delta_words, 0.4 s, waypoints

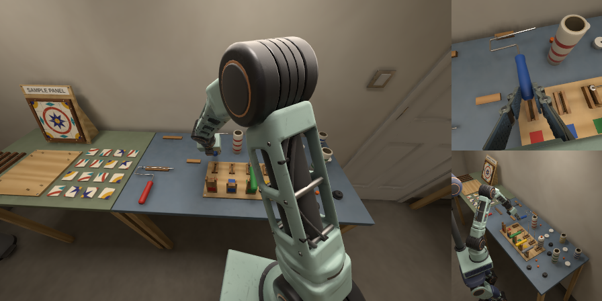R -57 567 545, 8 87 49, 100 -9 -1, 27. Base. Camera 675, 0 72 70, 100 0 0

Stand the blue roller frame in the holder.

R right 20 up 59 near 60 ccw 1 tipright 24 close 11 B500500500
